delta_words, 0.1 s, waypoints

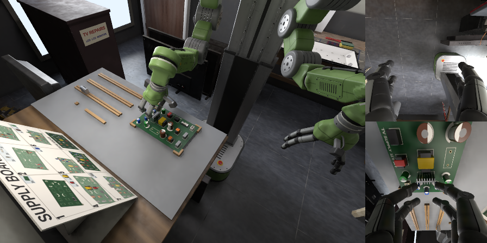R -102 504 490, -26 95 17, -57 0 -82, 34, tips 19 -24 147, 18 26 147, -18 21 146, -18 -21 147. L 438 462 273, 0 100 0, -82 0 57, 126, tips 18 74 147, 18 -74 147, -18 -74 147, -18 74 147. Base. Camera 579, 4 76 65, 100 -5 0

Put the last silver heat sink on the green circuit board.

R left 8 away 4 tipaway 0 close 5t500502500i500496500m500500500r500500500 L right 0 tipaway 0 B500501500
